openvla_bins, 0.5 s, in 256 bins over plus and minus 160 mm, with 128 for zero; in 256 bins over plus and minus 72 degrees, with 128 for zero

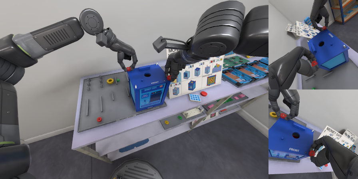R 155 -55 391, 4 68 73, 3 -73 68, 13, tips 8 32 123, 25 59 125, 5 62 125, -10 42 56, -22 42 51. L -29 -107 451, 5 68 73, -95 26 -18, 14, tips 20 -32 124, 23 -61 125, 6 -61 124, -10 -42 56, -22 -42 51. Base. Head 12 38. Camera 471, -3 -68 -73

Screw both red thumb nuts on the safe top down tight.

128 128 128 129 151 153 1 130 129 128 128 128 128 128 128 128 128 128 128 128 128 128 127 128 128 130 150 152 1 126 128 128 128 128 128 128 128 128 128 127 128 128 128 128 128 128 128 128 128
